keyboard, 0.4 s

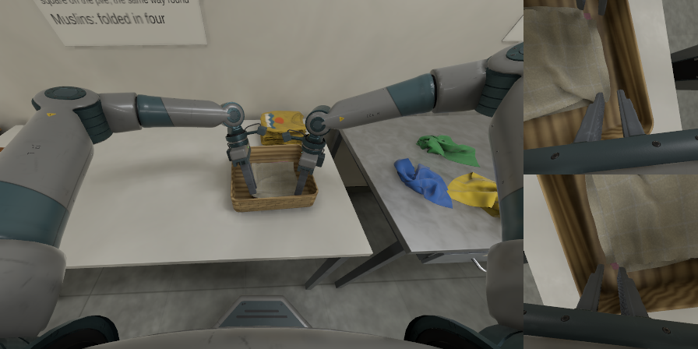R 136 529 386, -10 97 -21, 34 23 91, 25. L -32 517 384, 24 89 -39, -1 -40 -92, 24. Base. Head 0 49. Camera 577, 0 75 66, 100 0 0

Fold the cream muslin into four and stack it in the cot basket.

R> a4 r31 w12 i5 q7 j2 x3 L> a3 r28 w9 i8
